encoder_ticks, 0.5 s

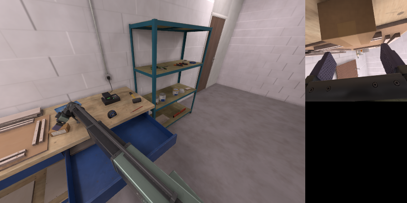R joints -11 229 229 47 -71 -73, 929 293 981, 19 74 -64, -97 25 0, 94. Torso joints 629. Base. Camera 23 112 1532, 65 -55 -52, -65 -76 0
1927,229,229,2583,1240,1214,94,629,0,0,2048

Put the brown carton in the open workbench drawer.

1927,229,229,2585,1241,1214,94,586,0,0,2048
